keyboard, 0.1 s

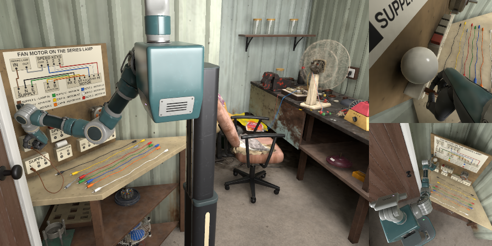R -722 548 1107, -58 81 -7, 51 42 75, 0, tips 14 37 105, 18 57 109, 6 45 63, -10 43 56, -22 42 51. Base. Camera 1520, 0 35 94, 100 0 0

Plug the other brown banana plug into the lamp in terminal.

> d3 f1 s1 thumb -4 -12 8 index -4 13 11 ring 0 0 1
